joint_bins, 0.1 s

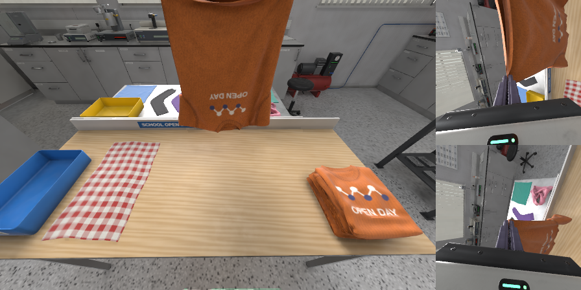R joints 132 30 -98 72 -96 72 -49, 671 -191 573, 82 2 -57, -57 -5 -82, 3. L joints 119 21 -76 69 69 -84 -44, 669 124 562, 80 -4 -59, -59 -1 -80, 3. Torso joints 381. Base. Head 0 46. Camera 151 0 551, 70 0 -72, 0 -100 0

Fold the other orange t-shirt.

127 127 127 127 126 128 132 2 129 125 127 125 125 128 129 0 128 128 128 128 128 128
